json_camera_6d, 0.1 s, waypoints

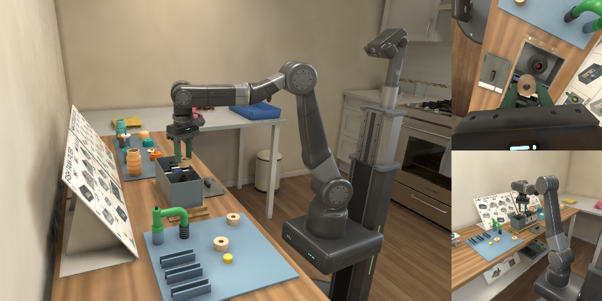R -146 24 1103, -3 94 33, -63 24 -74, 39. Base. Camera 573, 3 -94 -34
{"arm": {"position": [-0.146, 0.024, 1.103], "rotation": [0.776, 0.226, -0.589, -0.631, 0.237, -0.739], "gripper": 0.039}, "base": [0.000, 0.000, 0.000]}

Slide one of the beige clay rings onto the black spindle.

{"arm": {"position": [-0.193, -0.002, 1.180], "rotation": [0.729, 0.249, -0.638, -0.684, 0.220, -0.695], "gripper": 0.029}, "base": [0.000, -0.001, 0.000]}
